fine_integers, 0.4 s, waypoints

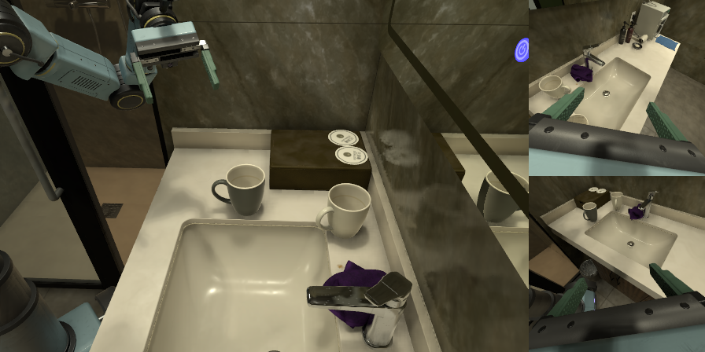R 408 -68 285, 10 78 -62, 99 -2 14, 110. L 283 446 347, 79 -25 -56, -31 -95 -2, 110. Camera 820 148 622, -57 53 -62, 68 73 0
40794,-6776,28456,-16856,-17659,-9573,11000,28256,44611,34734,26262,-4409,14103,11000

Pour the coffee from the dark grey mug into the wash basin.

40794,-6776,28456,-16856,-17659,-9573,11000,28281,44865,34407,26183,-4188,14475,11000
